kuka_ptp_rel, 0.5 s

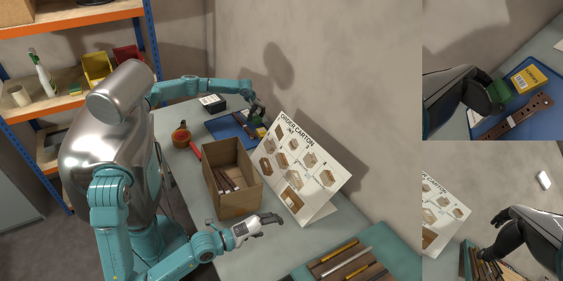R joints 8 38 3 127 30 -30 14, 549 -278 1011, 76 22 -60, 59 13 80, 70, tips 15 4 125, 21 89 125, 4 90 125. L joints 74 48 -64 57 58 -63 34, 632 462 854, -14 -8 -99, -90 -41 17, 46, tips 15 -16 125, 21 -77 125, 4 -78 125. Torso joints 269. Base. Camera 369 -682 1795, 1 72 -70, 100 -3 -2

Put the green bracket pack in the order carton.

R: PTP_REL {A1 -0.01, A2 0.00, A3 0.04, A4 0.07, A5 -0.01, A6 -0.04, A7 0.02}
R: GRIP(70.7)
L: PTP_REL {A1 4.99, A2 0.89, A3 1.52, A4 17.09, A5 5.58, A6 -14.16, A7 8.94}
L: GRIP(31.4)
